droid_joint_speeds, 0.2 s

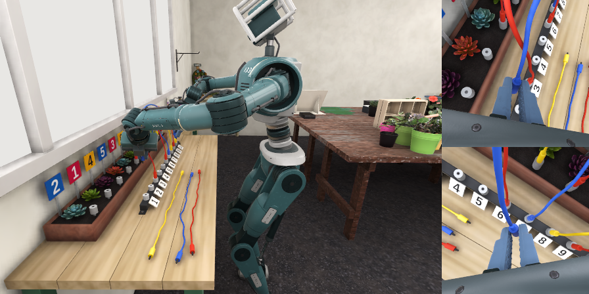R joints 81 36 -93 122 55 -78 44, 432 -69 157, 41 15 -90, 67 -72 19, 11. L joints 77 60 -89 93 116 -53 -63, 510 213 153, 17 -63 -76, -98 -17 -8, 11. Torso joints 430. Base. Camera 241 1014 466, -2 -94 -33, -100 2 1

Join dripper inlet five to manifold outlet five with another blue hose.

[-0.42, -0.45, -0.01, -0.32, -0.79, 0.25, 0.68, 1.00, -0.40, -0.39, 0.32, -0.76, 0.65, 0.05, -0.67, 1.00, 0.000, 0.000, 0.000, 0.00]
